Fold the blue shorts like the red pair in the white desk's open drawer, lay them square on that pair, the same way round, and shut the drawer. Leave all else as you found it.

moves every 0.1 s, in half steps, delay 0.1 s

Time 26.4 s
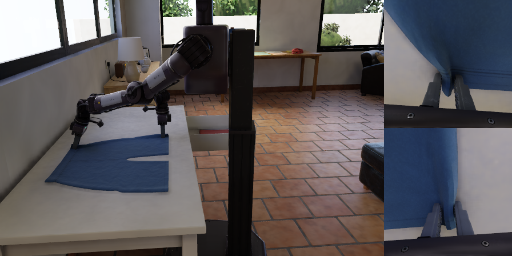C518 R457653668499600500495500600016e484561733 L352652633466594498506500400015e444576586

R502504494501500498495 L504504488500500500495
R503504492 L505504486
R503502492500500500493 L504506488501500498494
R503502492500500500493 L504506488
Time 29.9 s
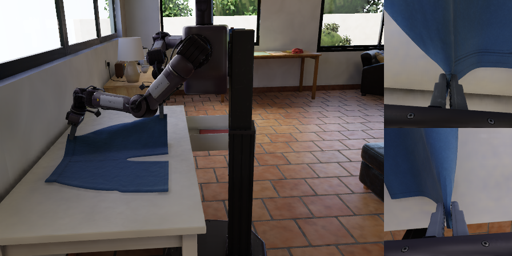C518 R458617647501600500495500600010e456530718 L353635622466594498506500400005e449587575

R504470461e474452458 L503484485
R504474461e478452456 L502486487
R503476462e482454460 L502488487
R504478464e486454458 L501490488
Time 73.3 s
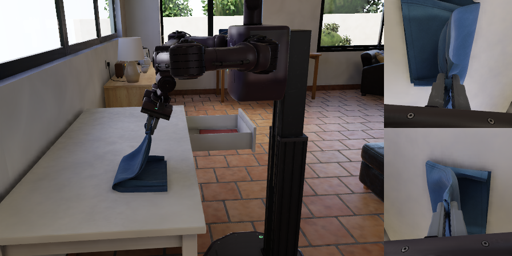C518 R450609590468593485594533506007e481531672 L453609558466593512406466495010e494531479

hold
hold
R509504502499500504500 L509502502500500503500
R516508502500500507500 L516508502500500507500
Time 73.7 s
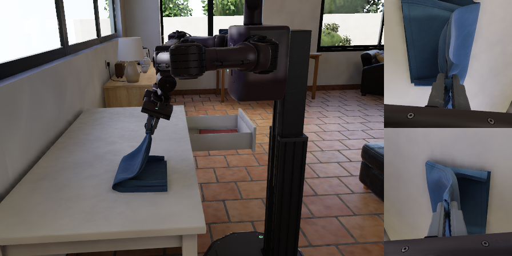C518 R451609590467593484594535506007e482531672 L454609558465593512406465495010e494531479

R522512501500500507500 L520514503498500509500
R522516501498500509500 L522514501498500509500
R523520502497500510500 L523518502500500510500
R523520502499500512500 L523520502500500510500
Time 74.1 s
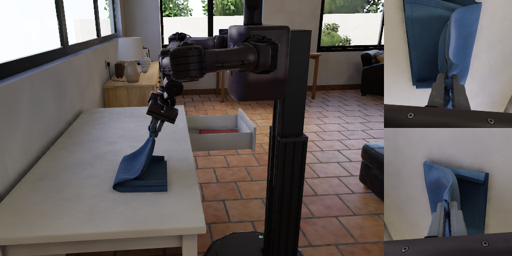C518 R456613590460590483591542505007e482534673 L459613558458590512409458495010e495533478

R526522502500500510500 L526522502500500510500
R527524500499500512500 L528526503500500510500
R529528501499500512500 L528528503499498512500
R530534502499500512500 L530532502499500512500
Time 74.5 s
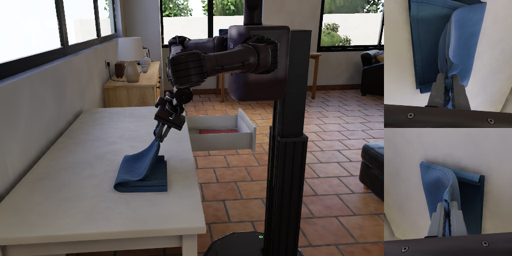C518 R461618590453587483587548505007e482538673 L464618558451587511413452494010e494538479

R530538502499500512500 L530536502499500512500
R530540502501500513500e499526492 L532540501499500512500e497528508
R529538501501500513500 L530540502499500514500e497526508
R527538500499500512500 L526538502499500514500
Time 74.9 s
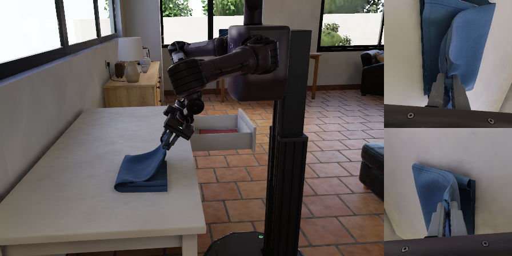C518 R467627591445582483583556505007e482544671 L470627559443582510418444495010e494544481

R524538501499500512500 L524536501499500512500
R522536501499500512500 L523536502498500509500
R520534500498500509500 L520534503498500509500
R517532500498500509500 L518532503501500508500
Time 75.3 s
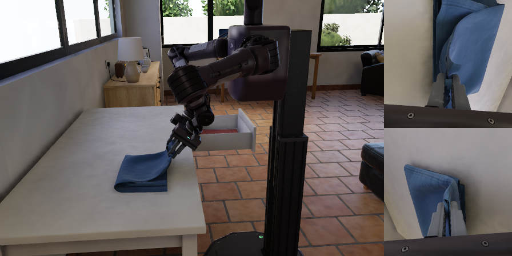C518 R471636591439577482578562505007e481548669 L474636559437577509422437495010e493548483

R514528501500500510500 L514528501501500508500
R512524501500500510500 L510524500498500509500
R510520500 L510520500500502507500
R507518500499500504500 L510518500501502506500
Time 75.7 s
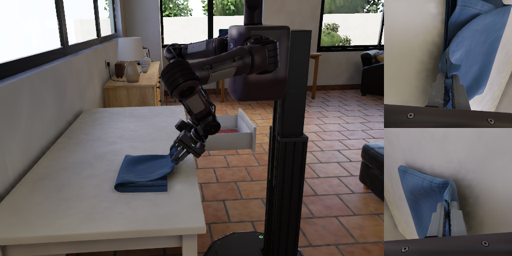C518 R474641591434573482574567505007e477545661 L477642559433573510426433495010e487544493

R509518502499500504500 L507516500499500504500
R507514500499500504500 L507514500
R506510499 L506512499500500503500
R506510499500500503500 L506510499499500504500
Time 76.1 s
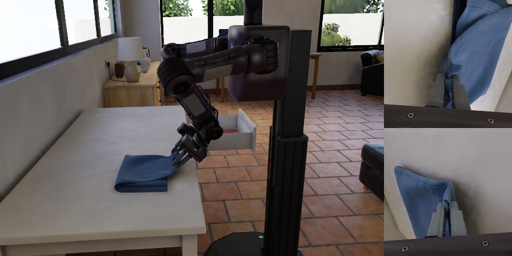C518 R475645591432571482572569504007e475544654 L478645559431571510428431496010e484544499

R504508501500500503500 L504508501
R503506502500500503500 L504506501500500503500
R503502500
hold
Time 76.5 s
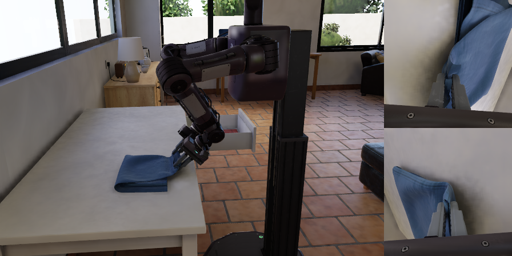C518 R475646591431570482571571504007e475545651 L478646559429570510430429496010e483544502

hold
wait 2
R500500500
hold
hold
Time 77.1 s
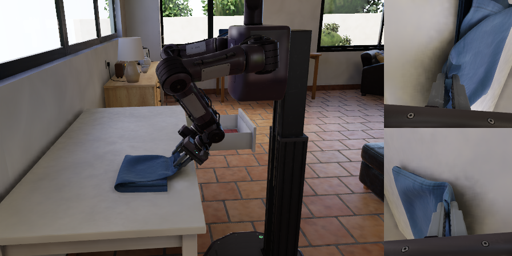C518 R475647591431570482571570504007e475545651 L478646559429570510429429496010e483544502

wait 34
R502500501499500502500 L502502501
R502502501 L502504501
hold
L501500498500498500504
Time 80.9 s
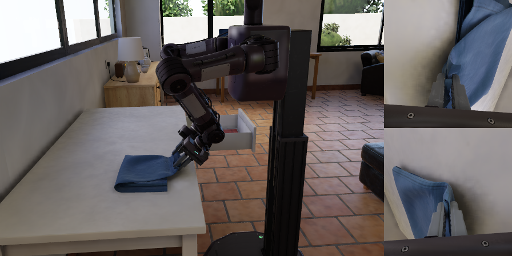C518 R475647591431570482570571504007e474545649 L478647559429570510429429496010e483545503

L500498500
R500498500500500500506 L498498499500500500510
R498496499 L497496500500502500503
R496494499500500500513 L497494500500500500503
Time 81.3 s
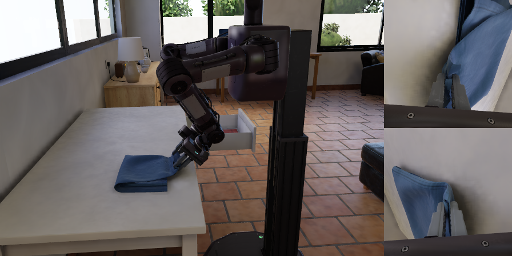C518 R475647591431570482570571504007e474544650 L478647559429570510429429495020e483544502

R496494499 L497494500
R497494500500500500519 L497494500500500500506
R498494499 L497494500
R498494499499500502503 L498494499499500502513
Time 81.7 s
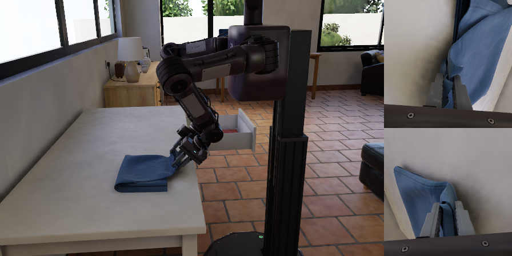C518 R474646591431570482571571504026e474544651 L476646559429570510429430495026e484544500

R502494501 L502494501
R504494501 L504496501500500500500
R512494501 L513496499
R519494501 L522494501
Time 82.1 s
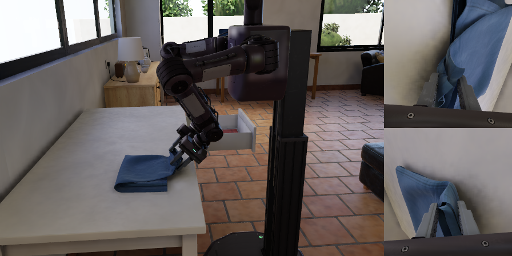C518 R474645591431570481570571504029e474543651 L477645559429570509429429496029e484544499

R523494502 L525492503
R526492502501500498503 L523490502500500500503
R527490500501500496500 L524490501500500497500
R524488501501500496505 L526488502501500496505
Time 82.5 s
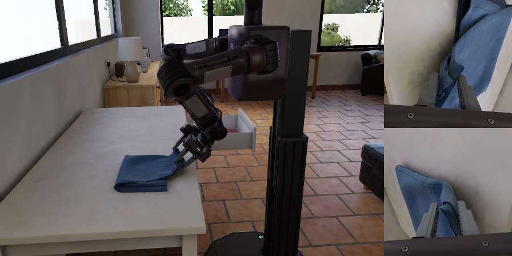C518 R479643592432571482571570504029e476547655 L482643560430571509429430496029e486548496

R523486502501500496500 L523486502501500496500
R519482501499500494500 L520482503500500493507
R518478499500500490500 L518476503502500491500
R516474499501500488505 L515474503501500488510
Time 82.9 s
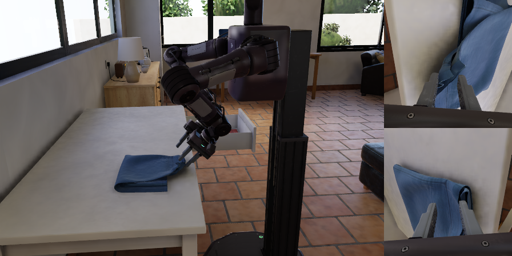C518 R483640592435574482574567504034e480551665 L486640560433574509426433495029e492552487

R512470501501500488500 L512472504502500487500
R511468495498500489500 L509470504502500487500
R506476502499500492500 L506474499500500493500
R499486504
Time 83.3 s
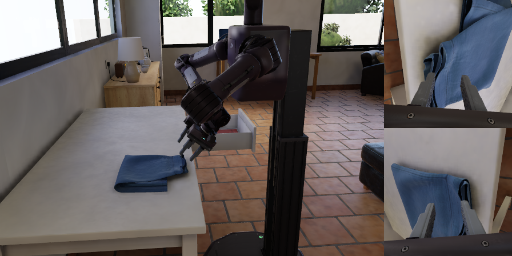C518 R486634592442579482580560504039e496564682 L488634560441580510419441495039e511566471

R497494500500500500500
L496498502500500500500
hold
hold
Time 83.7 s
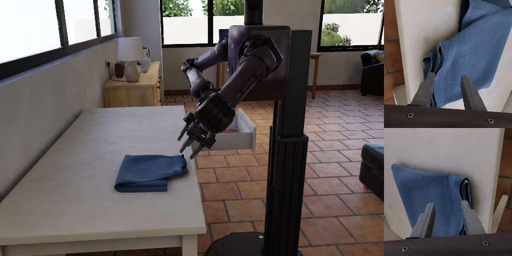C518 R485633592443580482581559505039e498565683 L488633560441580510419441495039e513567471

hold
hold
R502490487500498497500 L502490511502502497500
R498482489499500494500 L498484509502500494500
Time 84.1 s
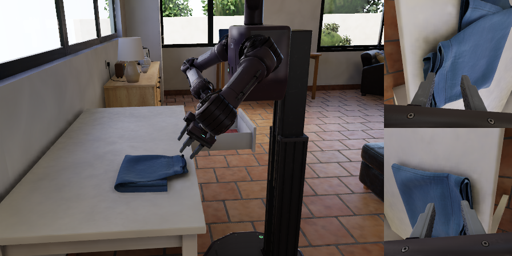C518 R485632590443580481581558505039e501569684 L488632561442581511419442495039e516570470

R496484505502502494503 L498482493499500494503
R492482507502500497500 L494482491498500496500
R490482500502500497500 L491482496500500497500
R487482498502500497506 L488482496500500497506
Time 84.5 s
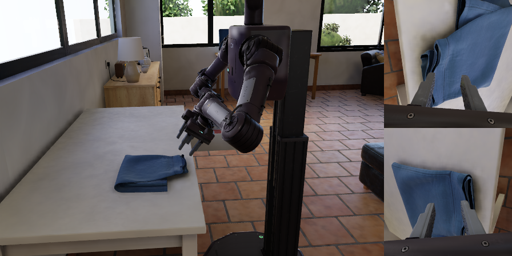C518 R484629591446583483583555506039e524586685 L487629560445583510416445495039e538585471

R486482499502502494500 L485478497501498496500
R483478500502502494500e633584397 L484478495500498493500
R482478504503504492503e623570370 L481478489499498492503e622570632
R475480504504504491500e598550353 L475478484497498490500e594550649
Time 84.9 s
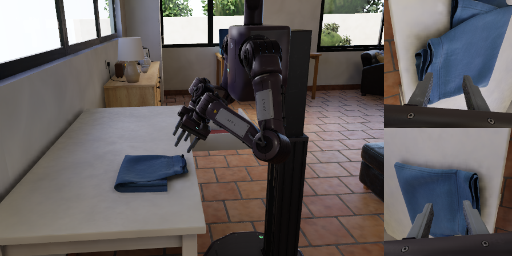C518 R480625591451586484586550506048e552604664 L484625559450586510414450495048e565601493

R467484501504502488503e563530353 L466482482497498490500e557536659
R461488499505502486500e528516364 L461488482497498488500e520524656
R467492498504502488500e501506404 L467492488498498489500
R482494497e489502475 L481494496500498493500
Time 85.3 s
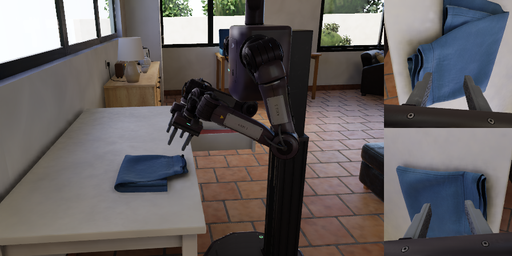C518 R473623591461591488591540506051e561608635 L476623554459591508409459495048e573607525

R497494498e490502530 L496494499500498500503
Re491500546
Re491500543
Re490498540 L499498502500500500500
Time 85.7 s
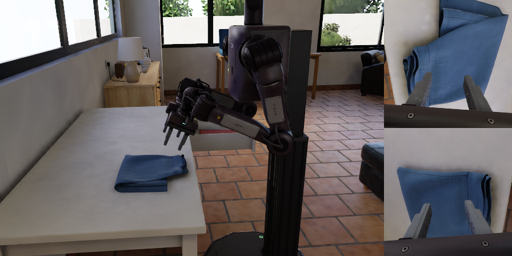C518 R472622591461591488591540506051e559608643 L476622554459591508409460494050e572607526

R488500499500500497503e487502508 L488500496500500497500
R467500498501502488500e476506448 L466498485498500489500
R462498497502502487500 L463498483499500487500e455500568
R480498497 L479498492500500493500e475502514
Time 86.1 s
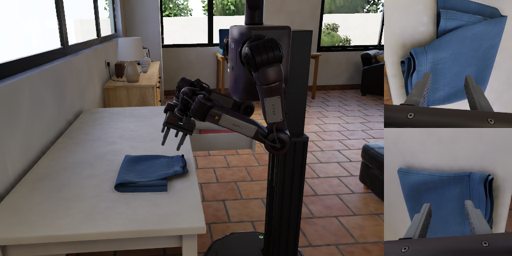C518 R468622591466593489594535505051e555608636 L471622552464593508407465495051e567607537

L497498498500500497503e495506469
Le502506457
Le502504457
Le498504459
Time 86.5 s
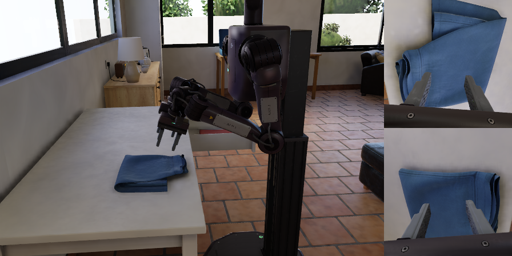C518 R466622591467594489594534506054e554609636 L470622552467594508406467495051e566608529

R483500500501500496503 L483500493500500497503
R457500498502500487500 L457500481498498489500
R454498496502500487500 L453500480499498487500
Re468500494
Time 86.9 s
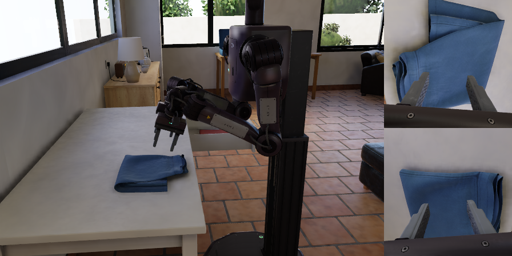C518 R460622590473596490596528506057e547608627 L463622549471596507404472494057e557608533

R500498500e485502527 L500498497
Re490502530
R502496501500500500503e485500524 L503496500498500499503
R476500499500500493500e463496493 L475500489499500492500
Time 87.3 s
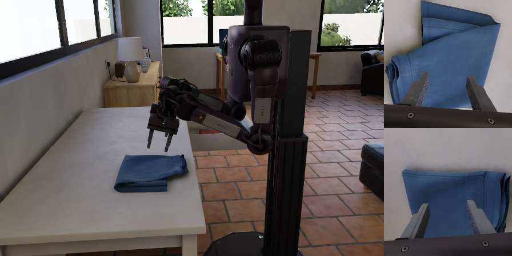C518 R459622590474596491596527506057e545609633 L462622548473596507404473494057e556608533

R448502497503500485505 L447502478498500486505
R439502495503500482500 L436502475500500483500
R446500495502500484500 L444500479499500484500e420488504
R471498499502500491500 L471498489499500492500e452492492
